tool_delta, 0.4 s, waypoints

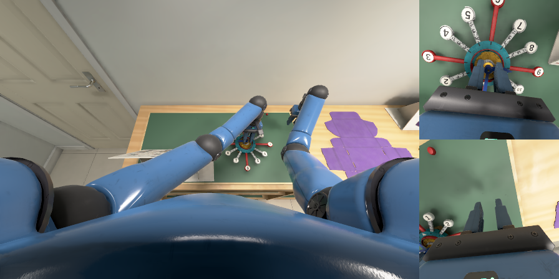R 486 680 478, 0 100 0, 98 0 -17, 28. L 212 689 369, -1 96 -29, -100 0 4, 24. Base. Head 0 62. Camera 789, 0 88 47, 100 0 0

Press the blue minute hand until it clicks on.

R501500500 L498499489500500500500 B500500500 E497499
